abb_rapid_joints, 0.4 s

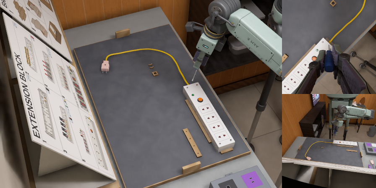R joints -79 100 57 136 63 91 -20, 540 2 172, 16 -16 -97, -68 -73 1, 14. Torso joints 607. Base. Camera 972 861 1124, -17 -63 -76, -96 28 -2
MoveAbsJ [-78.9,100.3,57.5,136.2,62.9,91.4,-20.5], vmax, fine, tool0;
g_MoveTo 13.6;
Set_torso [606.6];
Set_base [0.0,0.0,0.0];

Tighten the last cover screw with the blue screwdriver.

MoveAbsJ [-76.8,110.8,59.2,136.7,66.2,89.9,-73.0], vmax, fine, tool0;
g_MoveTo 5.2;
Set_base [0.1,0.0,0.0];
